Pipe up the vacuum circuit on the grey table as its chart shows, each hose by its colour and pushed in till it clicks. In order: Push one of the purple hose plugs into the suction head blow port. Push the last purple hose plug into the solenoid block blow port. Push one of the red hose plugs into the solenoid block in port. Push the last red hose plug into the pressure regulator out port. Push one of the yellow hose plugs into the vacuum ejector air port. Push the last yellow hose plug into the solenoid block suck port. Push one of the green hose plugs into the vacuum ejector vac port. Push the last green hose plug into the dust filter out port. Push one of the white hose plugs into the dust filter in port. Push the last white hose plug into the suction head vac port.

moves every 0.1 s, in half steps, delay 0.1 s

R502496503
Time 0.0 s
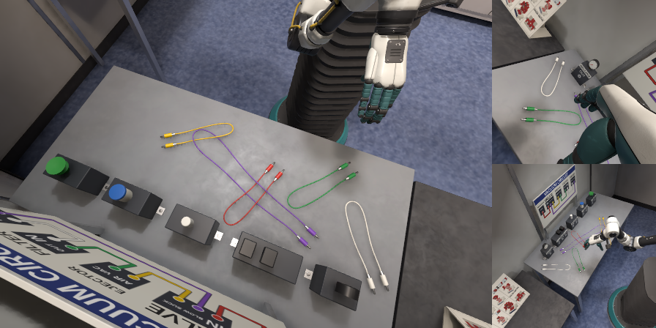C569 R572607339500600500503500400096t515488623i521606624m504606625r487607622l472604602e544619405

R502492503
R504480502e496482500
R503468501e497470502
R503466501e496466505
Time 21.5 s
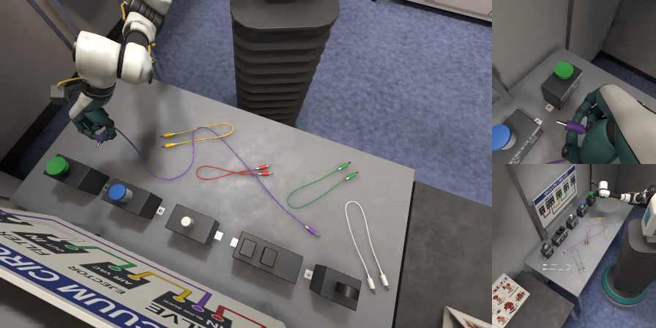C569 R408626320513589457403521514003t519534606i518558608m507545563r490543556l478542551e426611412

hold
hold
hold
R487516506498502497500
R467536511497506492500
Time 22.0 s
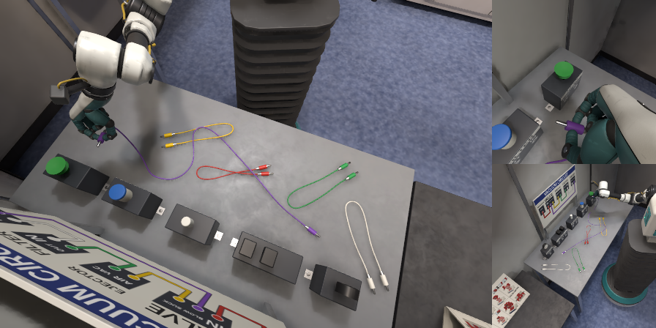C569 R408626320513589457403521514003t519534606i518558608m507545563r490543556l478542551e426611412

R444562520496510490500
R429578526495510492500t499505497i502492496
R421590528495512492500t499507496i502491495
R419590529494512494500t499508495i502490494
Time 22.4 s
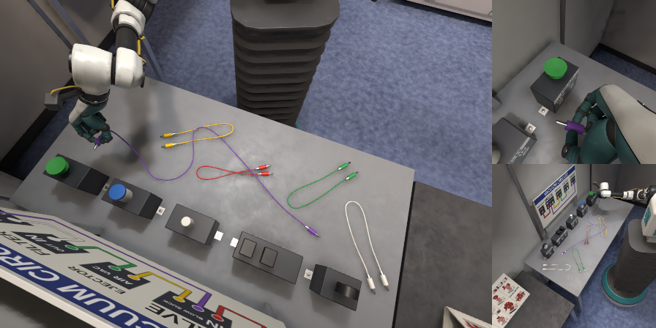C569 R399637323515587454405526518003t519534606i518558608m507545563r490543556l478542551e418604420

R419592529495514496500t500509495i502489494
R417592530496514498500t500510494i502488493
R424584526495512496500t501511494
R432574523495510496500
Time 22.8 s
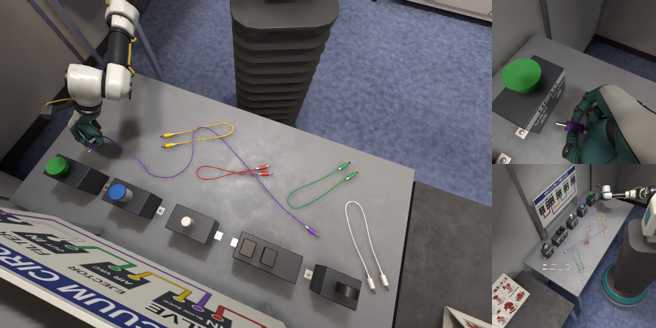C569 R382656328514585450408530526002t518534606i520557608m507545563r490543556l478542551e416603425

R450558517496508498500i501488493
R466540514497506499500
R484518508497504499500
R495504503t501509495i502489494
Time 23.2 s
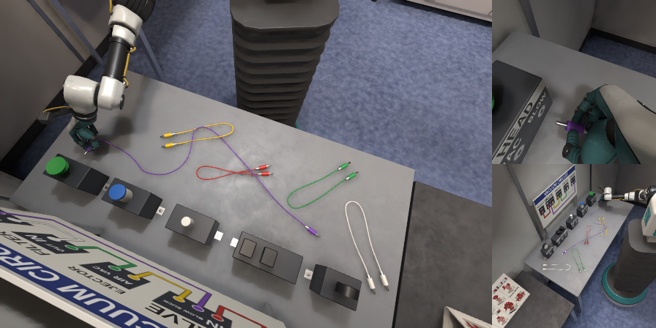C569 R371668331514584447411534530002t518534605i519557608m507545563r490543556l478542551e419606424

Rt500505498i501493497
Rt500503498i500494497
hold
hold
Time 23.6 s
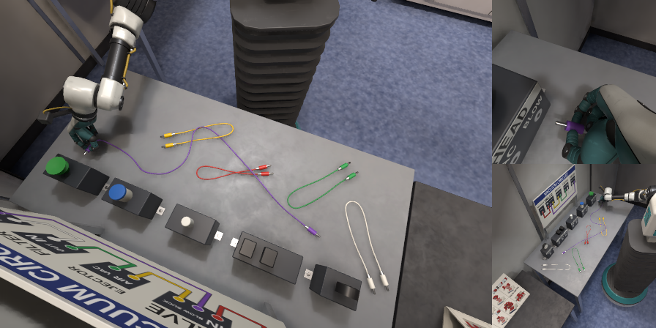C569 R370669331514583446411534530002t518534606i519558608m507545563r490543556l478542551e419606424

hold
R500496493508506497500
R499494487517510494500
R499494479522512491500
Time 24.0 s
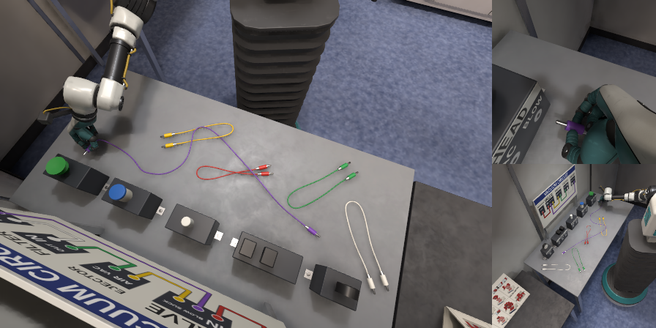C569 R370669331513584447411534532002t519534606i518558608m507545563r490543556l478542551e420607422

R501494478524512490500
R501494478522514491500t499504498
R500492481521512492500t500505497i502492495
R500494486513508494500t500507497i502490495
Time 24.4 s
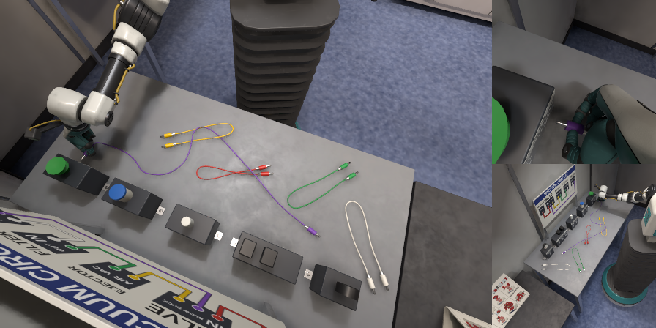C569 R369669327515590459417534544002t519534606i518558608m507545563r490543556l478542551e426609406

R501496490t500506497i502492495
R500496496t500503498i501494497
R500496496
R500494496
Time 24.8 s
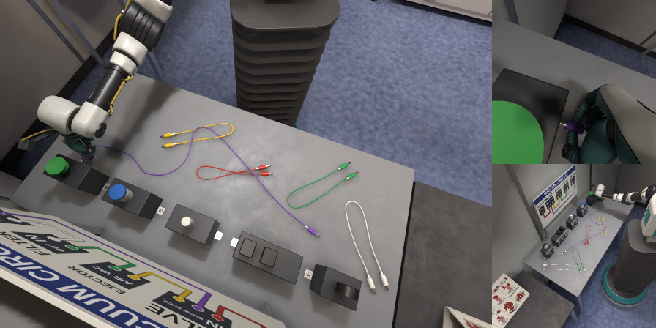C569 R369669325516592464420533549002t518534606i519558608m507545563r490543556l478542551e429607397

R500496496
R499496494
R499494491
R500494493500500500500t500504498i501493496
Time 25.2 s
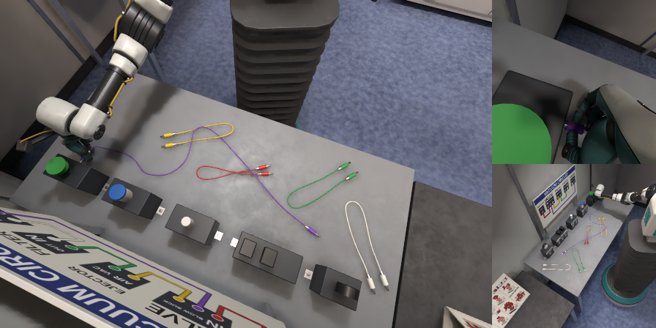C569 R368669324516592464419533549002t518534606i519558608m507545563r490543556l478542551e430606395

Rt500505498i501492496
Rt501507497i502490495
Rt502508496i502489494
Rt502509496i502488493
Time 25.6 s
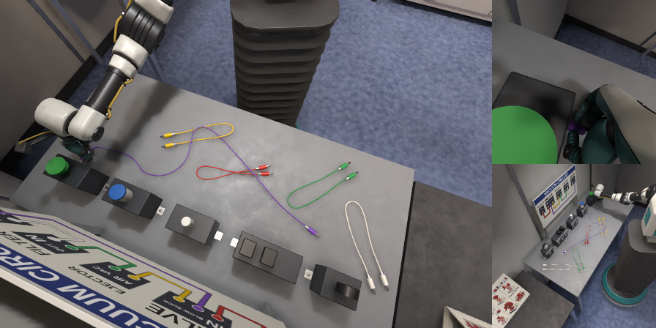C569 R368669323516592464420533549002t517534606i518558608m507545563r490543556l478542551e431606393

R503494501t502510495i502487492
R504494507
R506494513498500501500
R509494518495498503500
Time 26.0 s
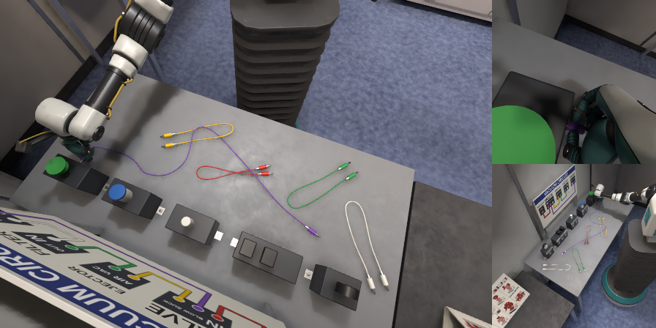C569 R368669324516592464420533549001t518534605i522557608m507545563r490543556l478542551e430606394

R511496521492494505500
R511496521485490510500
R509498518480486510500t502507497i496491495
R508498516476484510500t503503499i496494497
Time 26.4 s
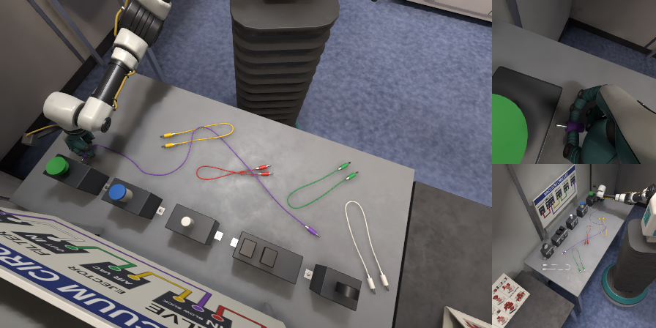C569 R369669327514590460417533545001t517535606i524556608m507545563r490543556l478542551e427609405

R506498513479486508500
R506498510483490506500t501504497i501494496
R505496504489494505500t500504498i501495497
R504498502
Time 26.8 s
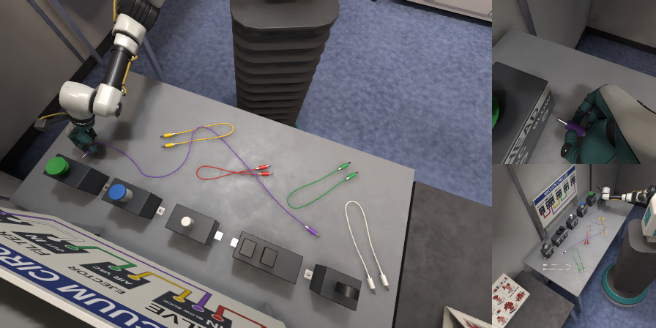C569 R370669329513585449411533533002t520534607i518557608m507545563r490543556l478542551e422608419

R503496501498498501500
hold
hold
R499498494508500495500
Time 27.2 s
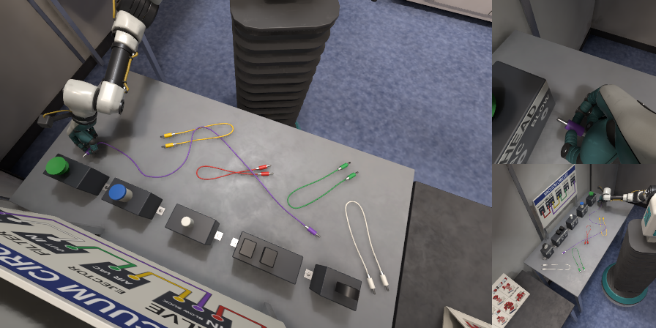C569 R370669329513584447411533530003t520533606i518557608m507545563r490543556l478542551e421608421

R495498489518498491500
R494496483524496490500t499505497i501494496
R494498483524496490500t499504498i501494497
R498498485516498492500
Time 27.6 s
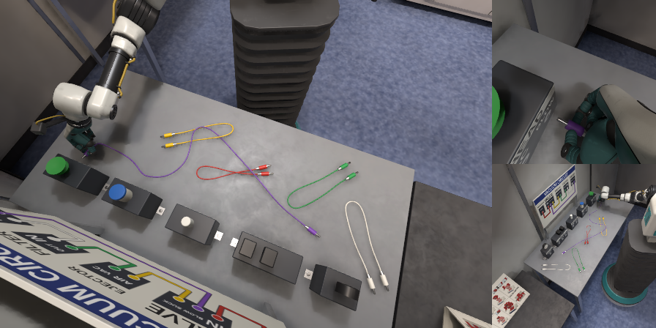C569 R369669328518588455412534532003t519533606i518557608m507545563r490543556l478542551e423608413

R500496488
R500496493
R499494494
R500494496
